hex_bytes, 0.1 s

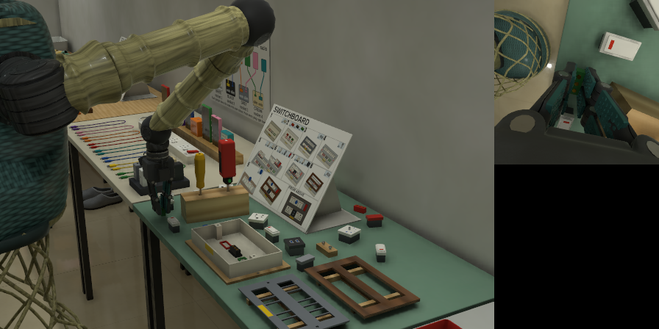R -264 746 1820, 0 100 0, 89 0 45, 13. Base. Camera 789, -1 32 95, 100 2 0

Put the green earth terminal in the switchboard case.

6F87F5755800800800F18800800800
